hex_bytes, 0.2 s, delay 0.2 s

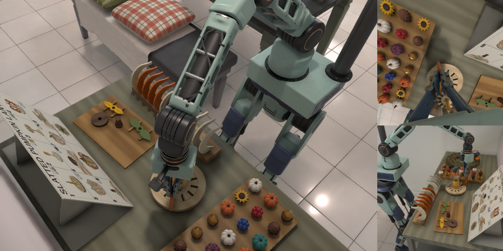R 3 808 407, 0 100 0, -98 0 20, 4. Base. Camera 939, 4 79 61, 100 -6 0

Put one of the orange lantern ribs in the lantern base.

80080080080080081CE5E800800800
